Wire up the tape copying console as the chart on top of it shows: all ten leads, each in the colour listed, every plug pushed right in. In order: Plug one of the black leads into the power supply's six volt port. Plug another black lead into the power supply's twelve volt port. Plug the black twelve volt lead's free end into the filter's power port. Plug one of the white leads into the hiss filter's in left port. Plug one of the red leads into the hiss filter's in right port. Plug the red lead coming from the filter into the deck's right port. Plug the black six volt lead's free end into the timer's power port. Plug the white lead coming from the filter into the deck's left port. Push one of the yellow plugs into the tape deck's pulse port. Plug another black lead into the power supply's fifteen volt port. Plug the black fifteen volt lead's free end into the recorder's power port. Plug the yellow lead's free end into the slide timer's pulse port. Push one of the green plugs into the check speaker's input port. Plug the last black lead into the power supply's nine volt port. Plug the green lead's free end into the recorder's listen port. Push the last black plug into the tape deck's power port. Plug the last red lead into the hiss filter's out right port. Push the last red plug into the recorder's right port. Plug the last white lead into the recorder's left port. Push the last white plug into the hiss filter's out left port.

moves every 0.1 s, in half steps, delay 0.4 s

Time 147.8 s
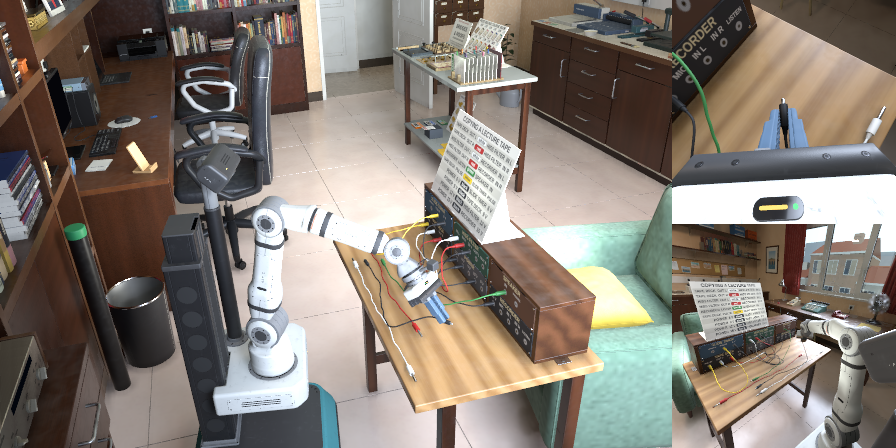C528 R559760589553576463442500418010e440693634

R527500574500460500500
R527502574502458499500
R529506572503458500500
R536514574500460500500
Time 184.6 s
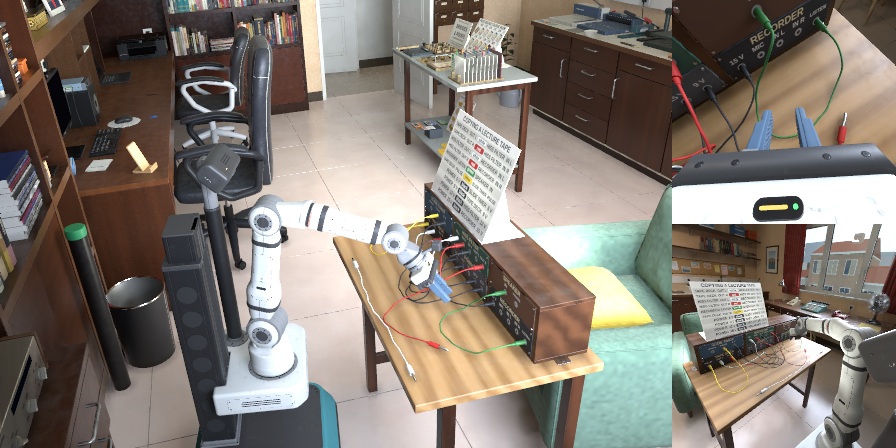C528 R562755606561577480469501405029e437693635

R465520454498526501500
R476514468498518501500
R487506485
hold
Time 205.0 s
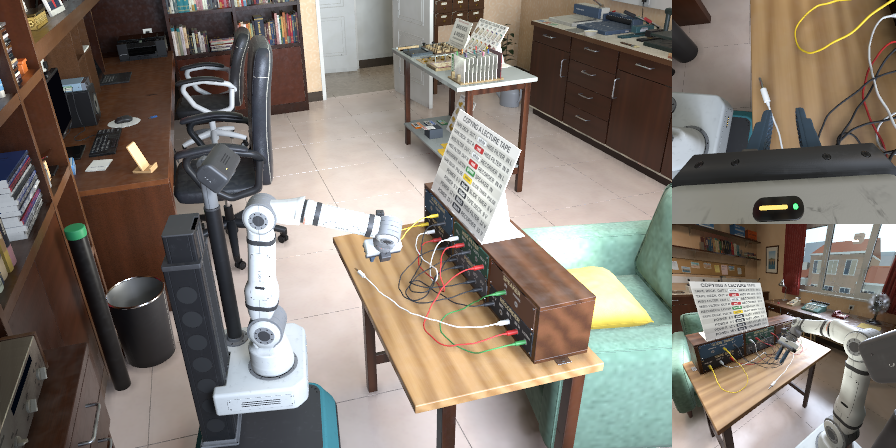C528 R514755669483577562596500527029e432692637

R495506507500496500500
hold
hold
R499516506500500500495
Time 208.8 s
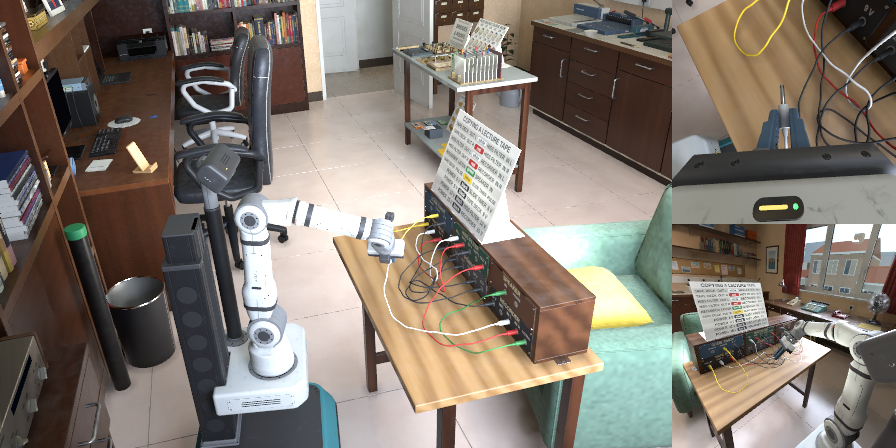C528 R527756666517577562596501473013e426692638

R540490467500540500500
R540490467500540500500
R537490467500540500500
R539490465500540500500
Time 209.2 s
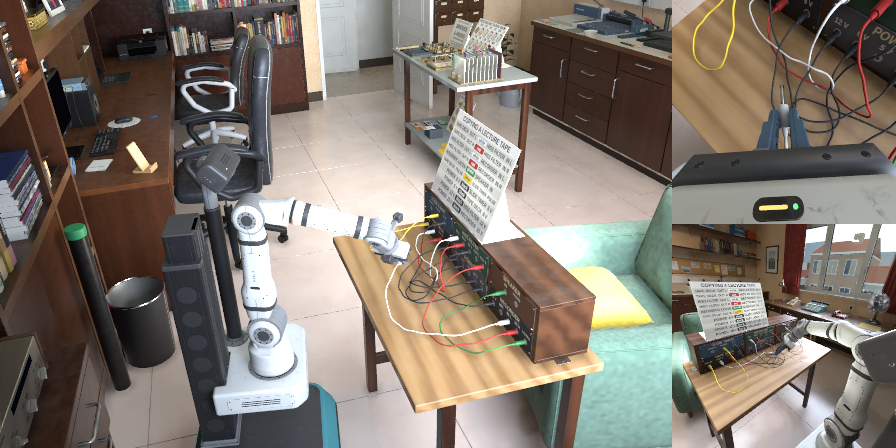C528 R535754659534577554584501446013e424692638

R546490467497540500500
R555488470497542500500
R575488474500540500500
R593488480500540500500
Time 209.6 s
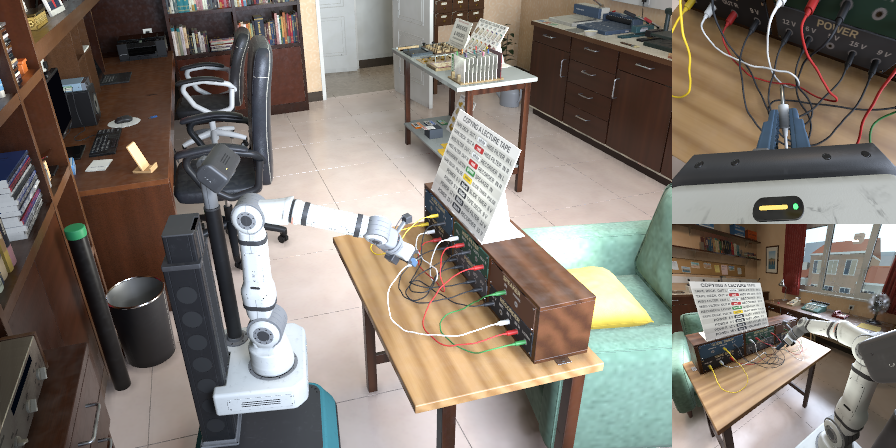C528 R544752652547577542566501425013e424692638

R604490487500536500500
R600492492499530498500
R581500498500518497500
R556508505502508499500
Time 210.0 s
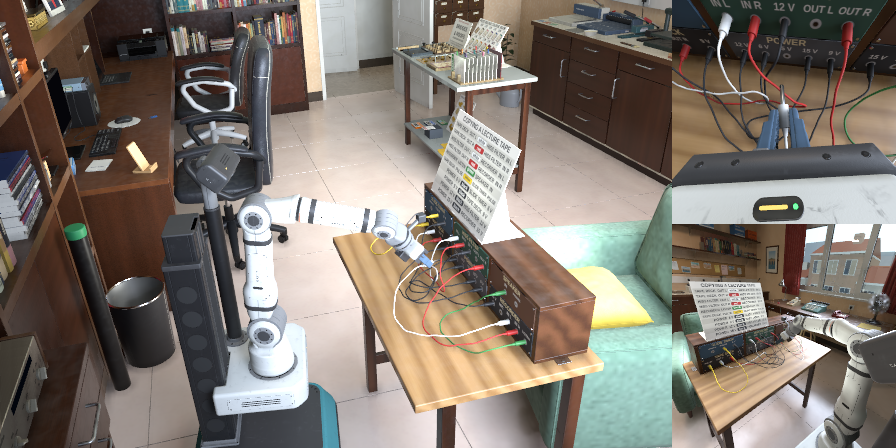C528 R557749646557578526542500409013e429692637

R528506505
hold
hold
hold
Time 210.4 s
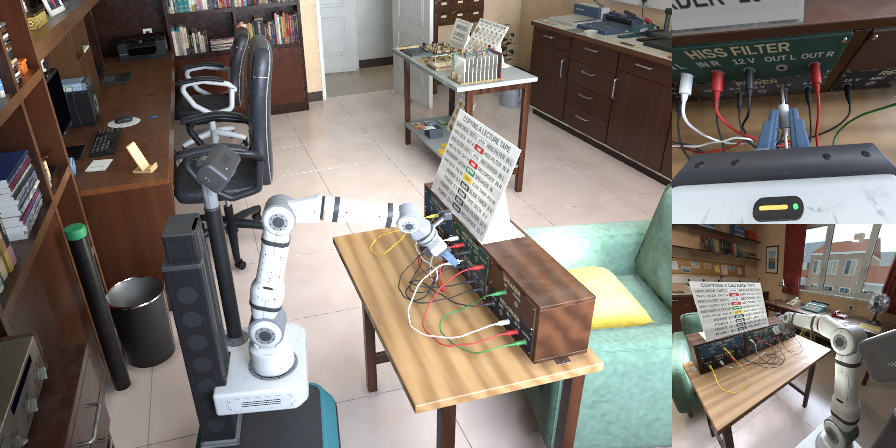C528 R575749645561578516525500403013e445694637

R507498502500502500500
R514498504
R515498503
R513498503
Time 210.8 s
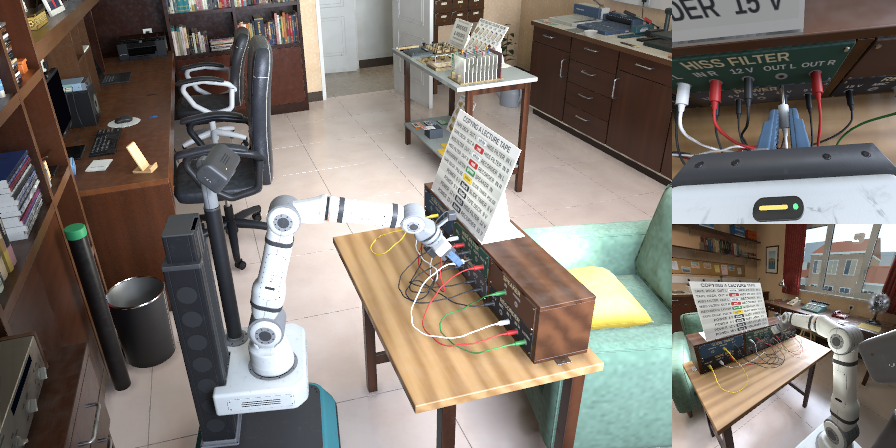C528 R578750646561578516524500403013e449695638

R513500503
R514500504
R515500503
R517500504
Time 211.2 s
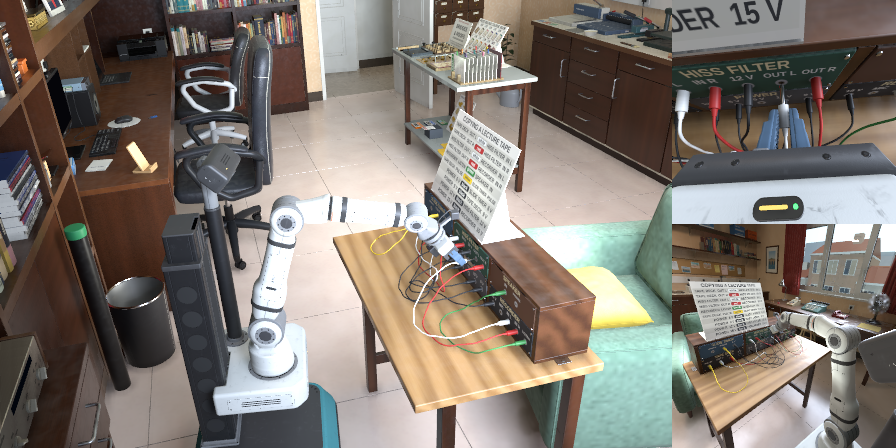C528 R580749647561578515523500403013e451696638

R519500505
R519498505
R522500505
R522500505
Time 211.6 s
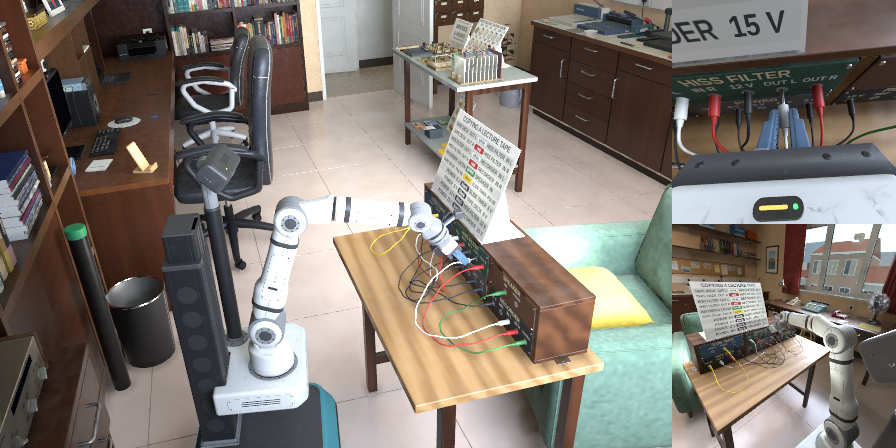C528 R583749647561578515523500403013e453696638

R526500507
R529500507
R519500505
hold
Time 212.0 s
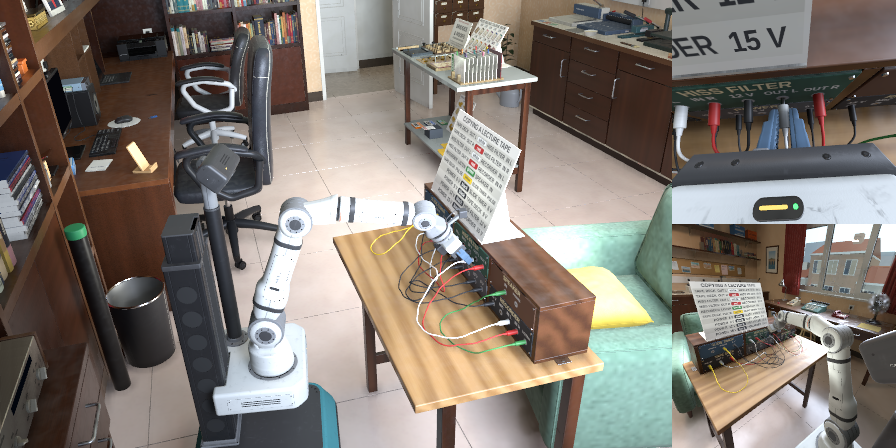C528 R586749648560578515524501403013e457698638

hold
R508500501
R503500500500500497513
hold
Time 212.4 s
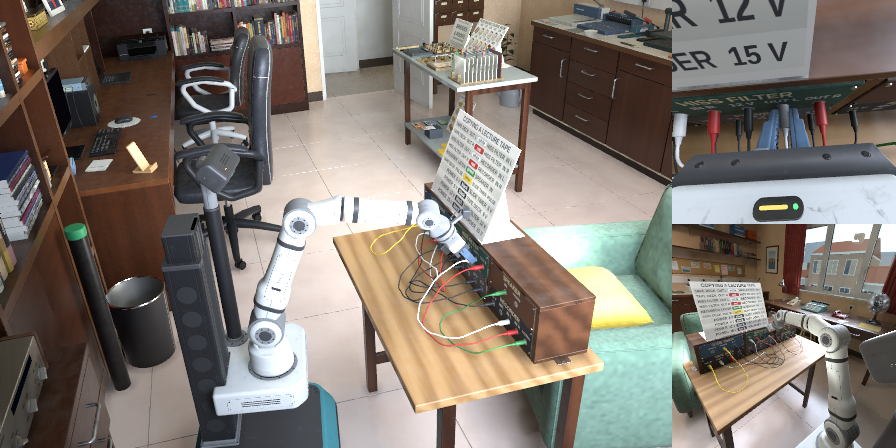C528 R588749649560579515523501403013e460699638

hold
hold
R496496498
R483484496
R465470492
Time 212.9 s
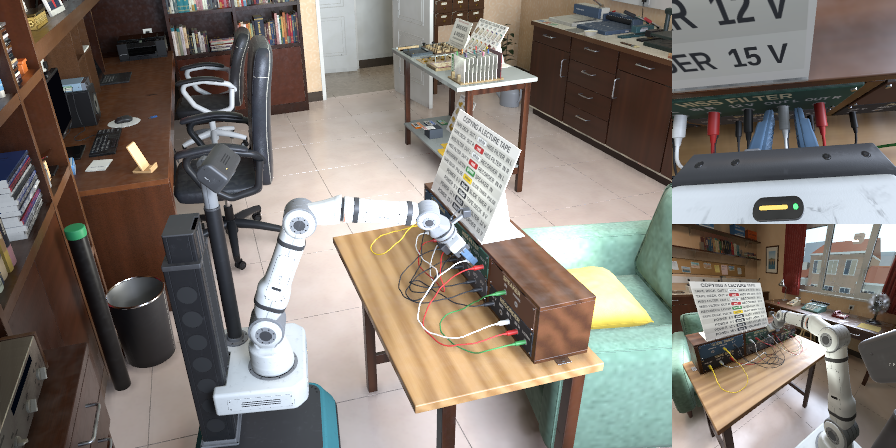C528 R589749649561578515523500403026e459698638

R443456487498500501500
R425450484498500507540
R411448483496500511540
R405450482497500515540
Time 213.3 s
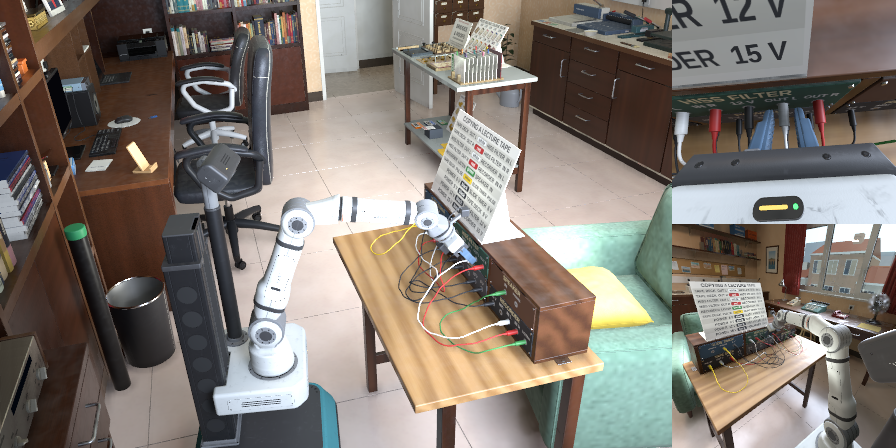C528 R587748648561578515523500403026e458698638

R402454482497500518540
R404456481495500519540
R406456484494498518540
R415458485496498517540
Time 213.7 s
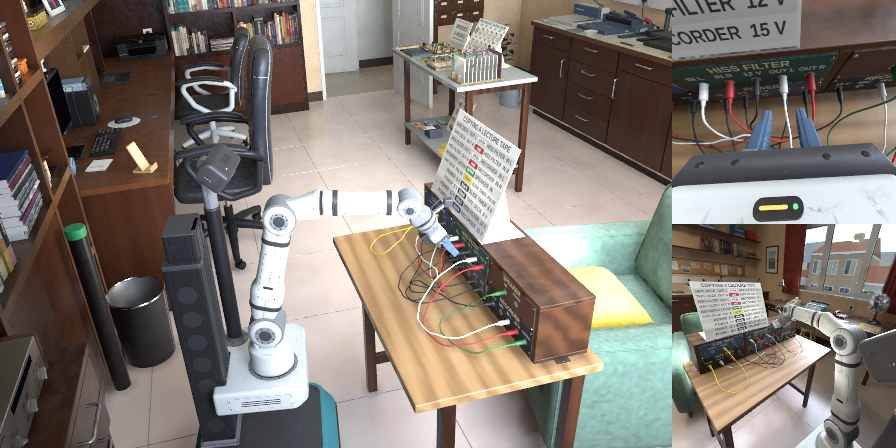C528 R571738645557581514523500403034e445694638

R433468488497500513540
R454480491498500510535
R476490496
hold
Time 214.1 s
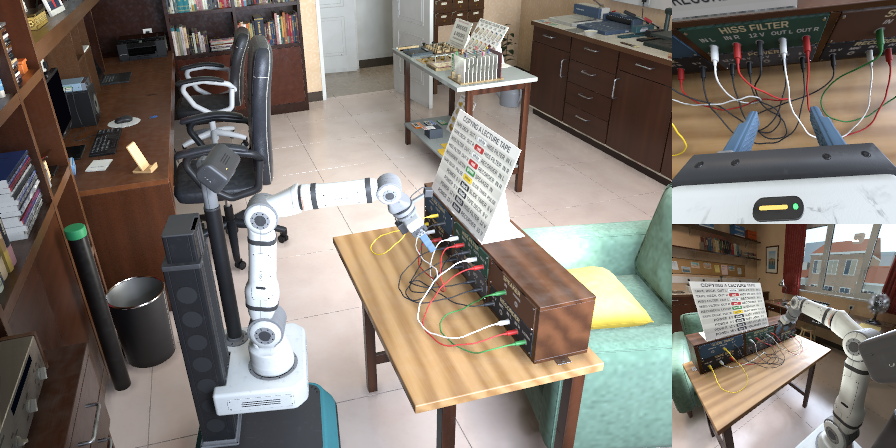C528 R551728641547587511524500403070e433692638

hold
hold
hold
hold
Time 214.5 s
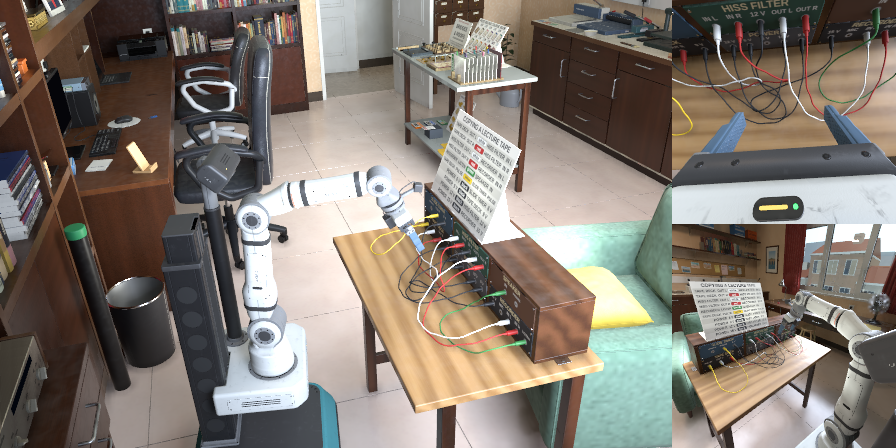C528 R543724640543590510524500403106e427692638

hold
hold
hold
hold
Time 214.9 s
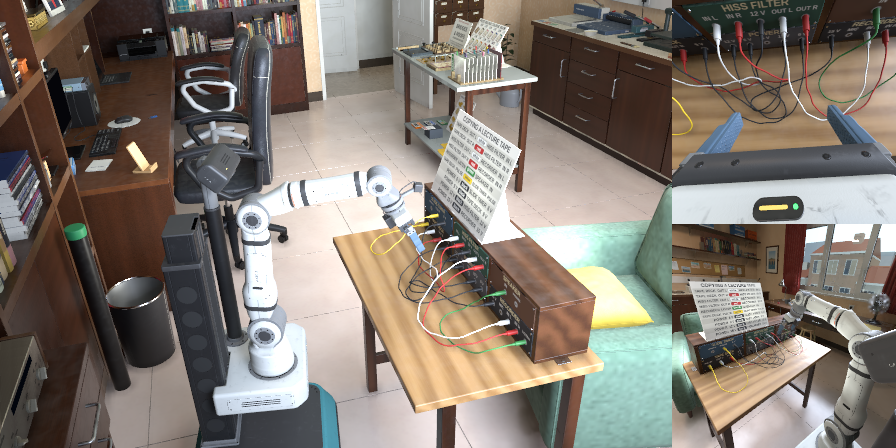C528 R543724640542590510524500403110e427692638

hold
hold
hold
hold
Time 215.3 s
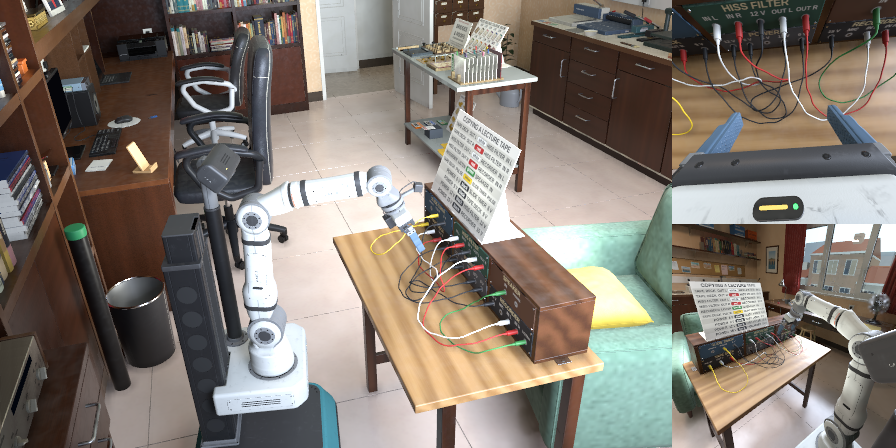C528 R543724640542590510524500403110e427692638

done
